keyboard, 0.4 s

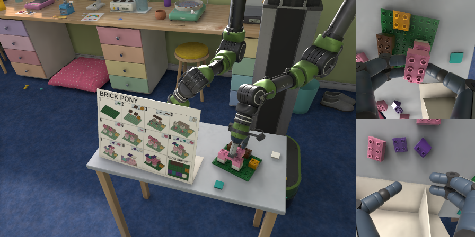R -32 754 848, 0 100 -1, 99 -1 -14, 42, tips 0 -30 130, 12 29 130, -12 29 131. L 186 765 691, 1 100 2, -54 3 -84, 27, tips 0 22 129, 12 -21 129, -12 -23 130. Base. Camera 848, -3 65 76, 100 5 0

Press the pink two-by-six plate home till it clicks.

R> a53 f20 w42 e17 L> a2 f7 s3 x15
